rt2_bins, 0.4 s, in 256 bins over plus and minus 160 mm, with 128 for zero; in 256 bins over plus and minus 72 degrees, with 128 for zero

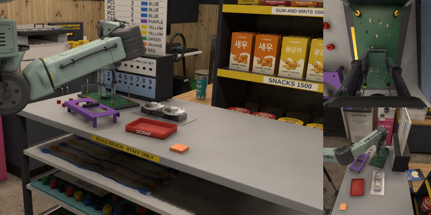R 736 247 47, 0 0 -100, 99 -12 0, 39. Base. Camera -123 -876 400, 69 66 -29, 70 -72 4

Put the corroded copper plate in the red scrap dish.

0 120 97 179 128 128 137 196 128 128 128
